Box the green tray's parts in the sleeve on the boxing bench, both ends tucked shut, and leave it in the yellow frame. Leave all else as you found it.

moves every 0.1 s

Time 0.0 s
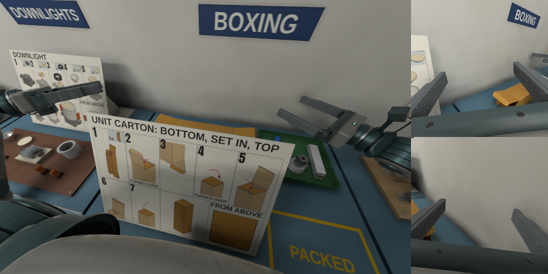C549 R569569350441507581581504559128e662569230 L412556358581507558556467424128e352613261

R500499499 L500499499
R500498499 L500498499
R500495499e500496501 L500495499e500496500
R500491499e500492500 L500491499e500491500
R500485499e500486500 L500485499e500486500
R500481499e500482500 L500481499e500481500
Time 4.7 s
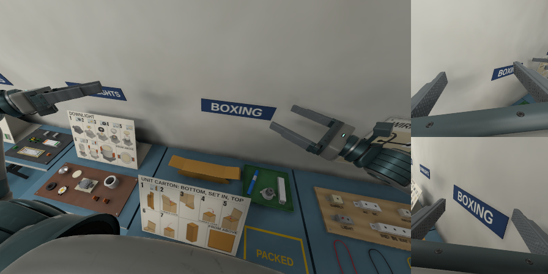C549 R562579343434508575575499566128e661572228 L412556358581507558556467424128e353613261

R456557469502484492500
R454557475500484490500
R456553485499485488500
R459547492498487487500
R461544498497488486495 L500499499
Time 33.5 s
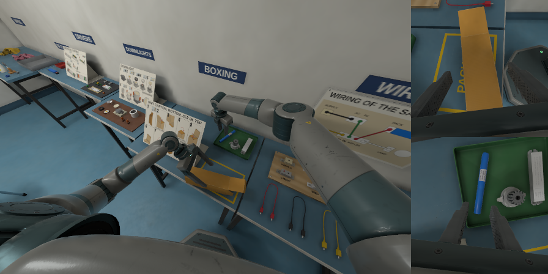C550 R527663405518597515565499424041e564570329 L501661329561577481470500405108e394635297

hold
R502500499501500500500
hold
hold
hold
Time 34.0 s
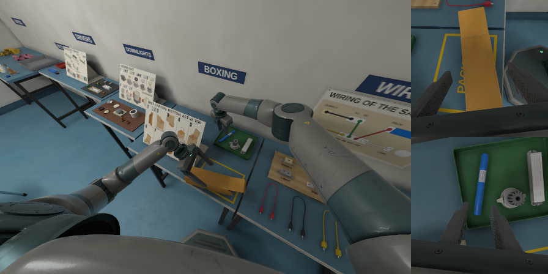C550 R527663405519597515565500424041e563571329 L501661329561577481470500405108e393635297

L500500499
hold
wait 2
R502512500 L511512496
R504525501 L522525493
R505536502 L532535490
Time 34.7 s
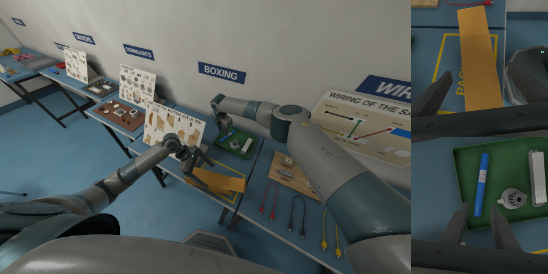C550 R527667406519597515565499424041e561574329 L504665329561577481470500405108e396637296

R505538503 L533537490500499500500
R505534502 L532535490
R504529501 L528533491
R503522500 L523526492
R502518500 L517520494e517510492
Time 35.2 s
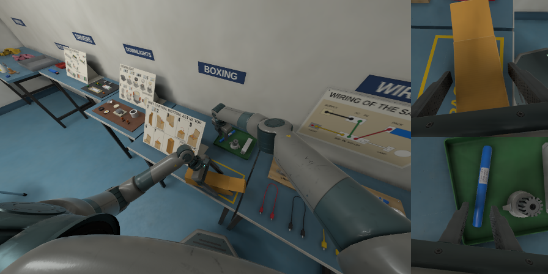C550 R529681407519597515565499424041e553584326 L517680325561577481470500405108e406643292

R501511499 L510511497
R501505499
hold
R501499498501500501460 L501499499500500500460
L501499498500500500460
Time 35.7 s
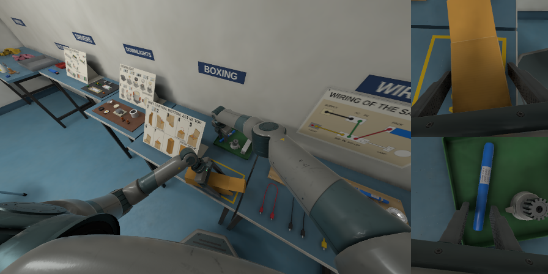C550 R529684408519597515565500424040e550586325 L519683325561577481471500404106e409645290

L501499499500500500471
L501499499
hold
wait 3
R501497497
hold
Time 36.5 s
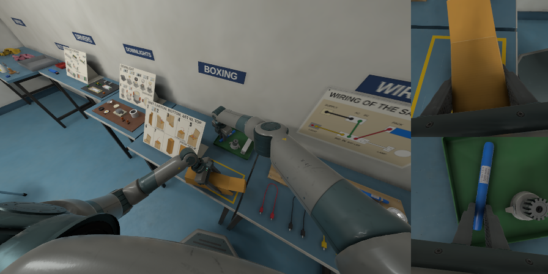C550 R529684408518597516565500424018e551586325 L519683324561577481471500404071e409645290

hold
hold
hold
R501479497e509484507 L500493499500500496500
R502462496500498499500 L499487499500500493500
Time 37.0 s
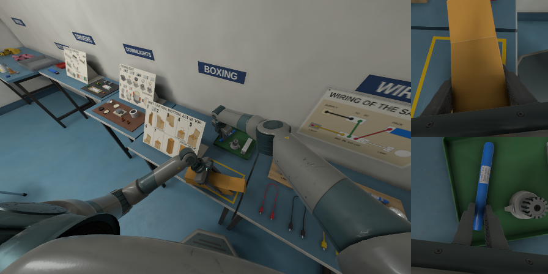C550 R529683407518597516565501424018e553585326 L519682324562576481471500404071e408645290

R507452492501493499500 L498482499500499490500
R511456485502488500500 L498481499499499490500
R515459479502483500500 L497480500499500489500
R520462473503478500500 L496478500499500488500
R523464468503473499500 L494477500499500486500
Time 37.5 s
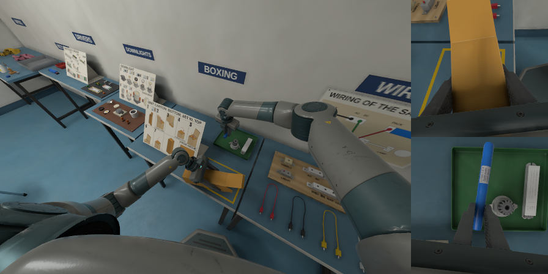C550 R534663400515596524580503441018e577569328 L517674325574564480471504404071e402644286

R525467461504470499500e570466485 L493475500499499485500
R525468456504467499500e570466479 L493475501499499485500
R527472449503467498500e568468474 L492478501499499486500
R527475444503466498500 L493481501499499488500
R527480439502466497500 L495488501
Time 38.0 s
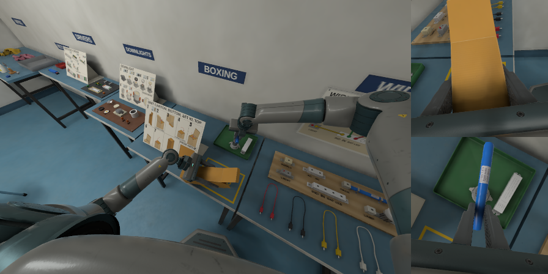C550 R545651381503594535599502485018e607554319 L514664326586547481474508404071e395643281

R526484435502467497500
R525489432501468496500 L500498499500500499500
R524492431501468496500
R522496430501467496500
R520499431500467496500
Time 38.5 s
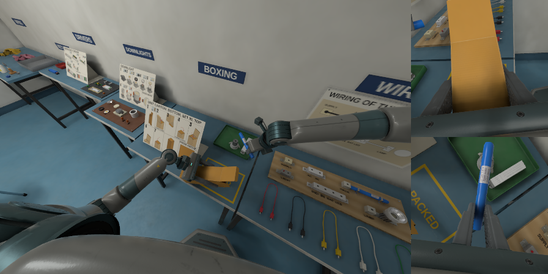C550 R555647353491593536594496533018e630548302 L514663326587546481474508404071e394643280

R517503433500466496500
R513506438499466496500e531496464
R510510442499466496500e527504466
R507514447498466496500e521503473
R505517450498466496500
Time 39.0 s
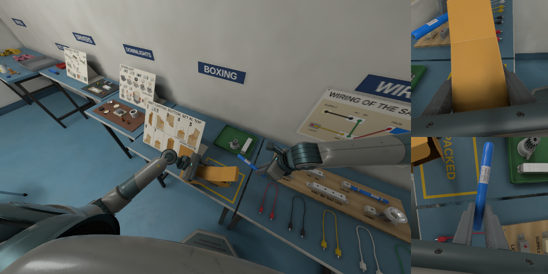C550 R561651328480594528566492575018e644547286 L514663326587546481474508404071e394643280

R503518453497466496500
R502519454497466496500
R503518457498469496500
R502513469498478498500
R501506484499489499500
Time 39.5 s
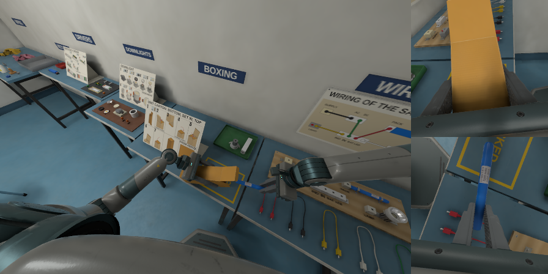C550 R562659311476596515527492596018e646546283 L514663326587546481474508404071e394643280

hold
hold
R499499499
hold
R490499501
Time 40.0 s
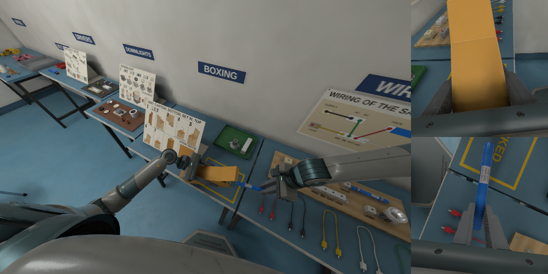C550 R562659310476596514526492596018e645545284 L514663326587546481474508404071e394643280

R474500506
R459501511
R451502513501499500500
R449502514
R450502512
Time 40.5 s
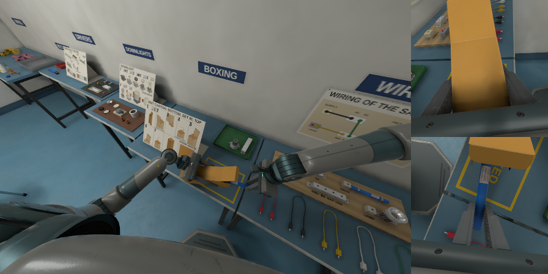C550 R545660315476596514525492596018e634550298 L514663326587546481474508404071e395643280

R453502511
R459502510
R465503508
R471504507e478512517
R479504505500500501510
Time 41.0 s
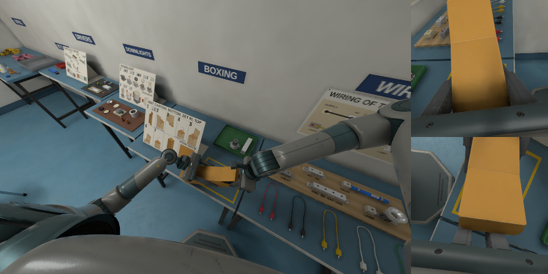C550 R529662320476596515525492596022e619555311 L514663326587546481474508404071e395643280

R488502502 L500499499
hold
R499499499
hold
hold
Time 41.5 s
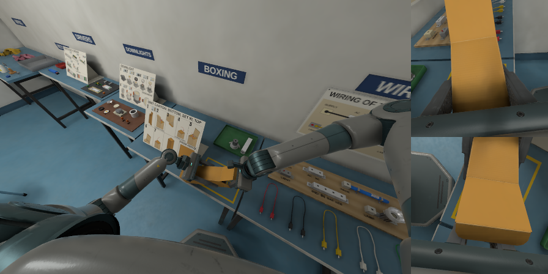C550 R526662320475596515525492596028e617557313 L514663326587546481474508404071e394643280

hold
hold
R500500500
hold
hold
hold
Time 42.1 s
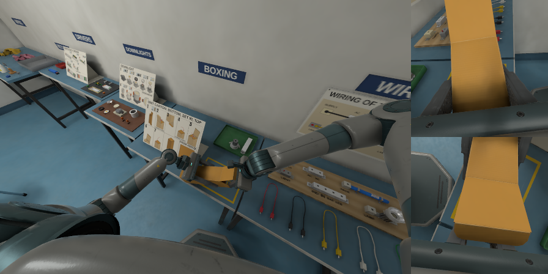C550 R526662321475596515525492596028e617557313 L514663326587546481474508404071e395643280

R517498495
R533496492500502500500
R543491498500509501500
R540486508500518501500
R530483520500526501500
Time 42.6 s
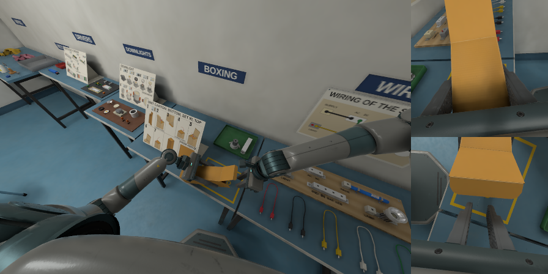C550 R538660320476596517534492594028e628554304 L513663326587546481474508404071e394643280

R520483529500531501500
R513485533501532501500
R510487535501533502500
R509489534503533502500
R510491534504533502500
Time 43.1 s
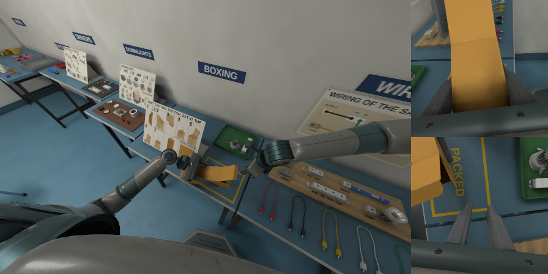C550 R545654334484595527574493567028e631554301 L514663326587546481474508404071e395643280

R509493533505532502500
R509495534506532503503
R509496534507532503500
R509498534507532503500
R509500533508532503500
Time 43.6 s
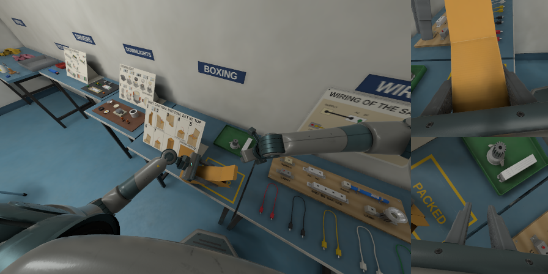C550 R549652349497592539597493525031e628560303 L514663326587546481474508404071e394643280

R509503533508532503500
R510506534509532504500
R510509535510531504503
R510513535511531505500
R510517536512530506503
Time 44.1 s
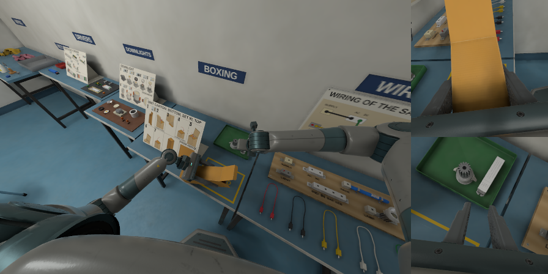C550 R553655363511587548598498481034e622570307 L514663326587546481474508404071e394643280

R511520536512530506500
R511521535512528506500
R507515524509520504500
hold
hold
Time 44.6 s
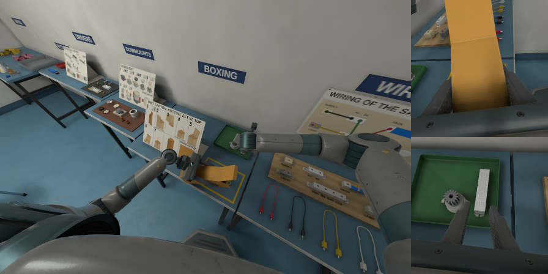C550 R557663377525581553583511445037e615582308 L514663326587546481474508404071e395643280

hold
hold
hold
R503512504
R505524509
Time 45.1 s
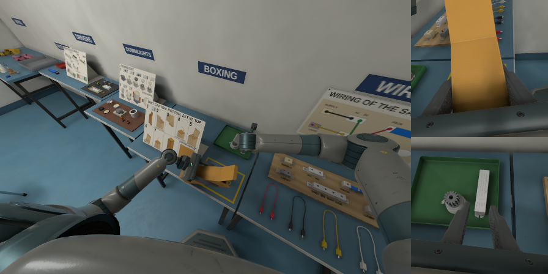C550 R557663377525580554583512445037e614583309 L514663326587546481474508404071e394643280

R507534512
R507535512
R507531510501499500500
R506527507
R504521505
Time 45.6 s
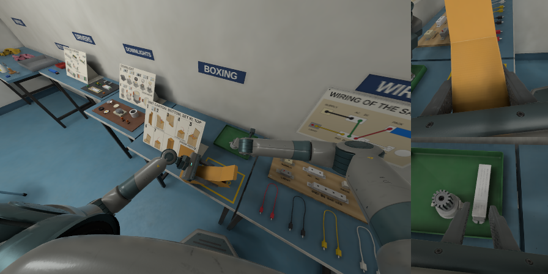C550 R560677382525580554583512445037e612590307 L514663326587546481474508404071e395643280

R502517504
R501510503
hold
hold
R500499499500500501463
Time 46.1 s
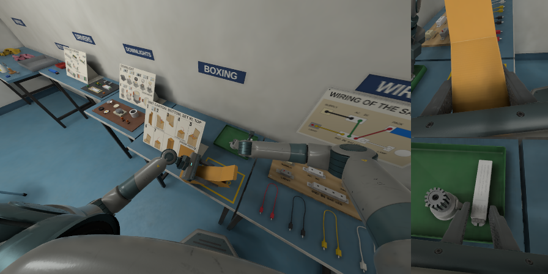C550 R561683384524580555583512446037e610593307 L514663326587546481474508404071e395643280

hold
hold
hold
hold
hold
R500480498
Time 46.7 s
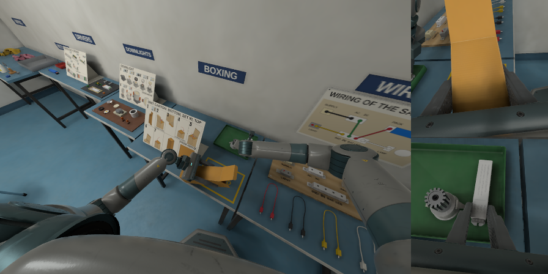C550 R561683384524580555583512445029e610593307 L514663326587546481474508404071e395643280

R500461496500497499500
R500447489500489497500e523463500
R500448479499479495500
R500455470498472494500
R500463464497468494500
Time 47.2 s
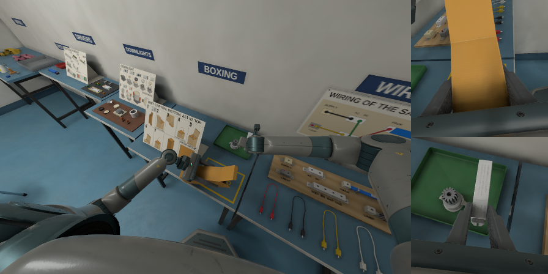C550 R561665379516580558593508463029e621579305 L514664326587546481474508404071e395643280

R501469461496466493500
R502472458496465493500
R504474456495464492500
R506475453495465493500
R508476451495465493500
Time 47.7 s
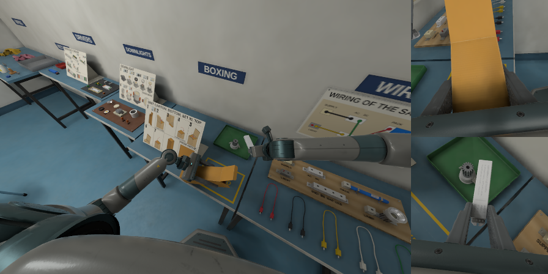C550 R562652359493583555598496519029e637562294 L514664326587546481474508404071e394643280

R509477450495465493500
R509478449495465492500
R509480448494465492500e523462466
R506483448494465493500e519467468
R504486447494465493500
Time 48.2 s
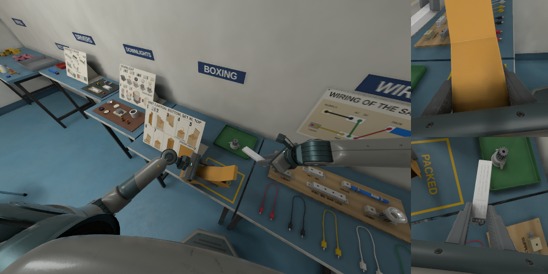C550 R565644340479588543578489561029e648546279 L514663326587546481474508404071e394643280

R498491447495465494500
R493498447494465494500
R487506446494464495500
R483510449494466495500
R487509464495476497500
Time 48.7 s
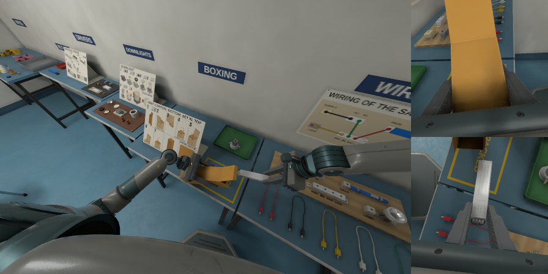C550 R562644318469593522536490593029e649535277 L513664326587546481474508404071e394643280

R492505480
hold
hold
hold
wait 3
R498499500
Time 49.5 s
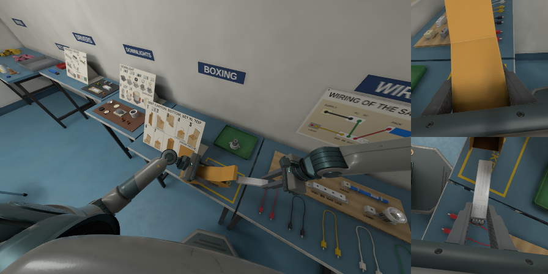C550 R560645313468594516526493596029e647533279 L513664326587546481474508404071e394643280

hold
hold
hold
hold
R483505503
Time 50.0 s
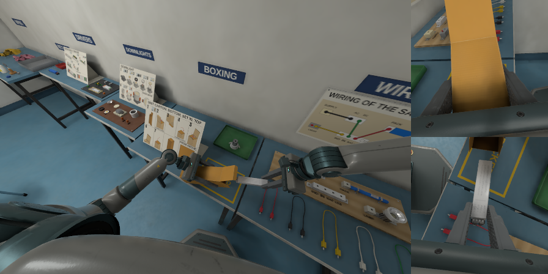C550 R560646313468594516526493596029e647533280 L513664326587546481474508404071e394643280

R468511507
R456516511
R452516513501500500500
R453516513
R455515511501500500500
